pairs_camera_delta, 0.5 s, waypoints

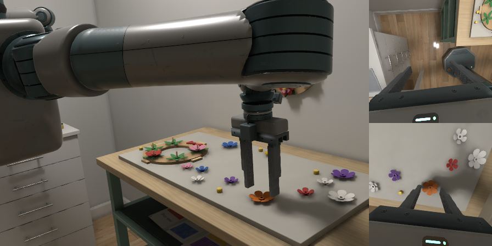R 181 148 809, 10 97 23, 62 12 -78, 63. L -508 -149 1359, 9 97 23, 67 11 -73, 128. Base. Camera 401, -9 -97 -23

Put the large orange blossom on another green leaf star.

R: position x=+2 y=+22 z=+5 rotation rx=+0.2 ry=+0.0 rz=+0.2 grip=-6 | L: position x=+0 y=+0 z=+0 | base forward=+0 left=+0 turn_left=+0.0
